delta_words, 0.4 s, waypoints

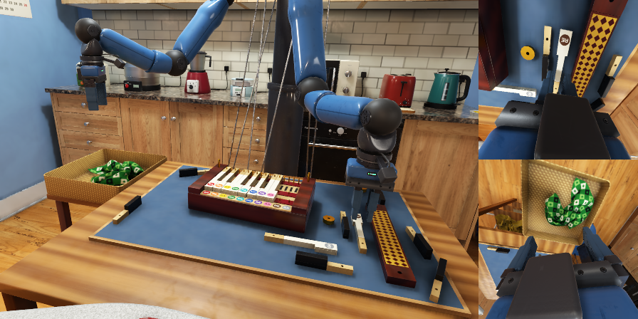R -465 174 1001, 0 100 0, -15 0 99, 94. L 290 336 603, 0 100 1, 96 1 -28, 21. Base. Camera 401, 1 33 94, 100 -3 0

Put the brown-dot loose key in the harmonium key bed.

R right 0 L right 2 down 34 near 1 ccw 1 B500500500
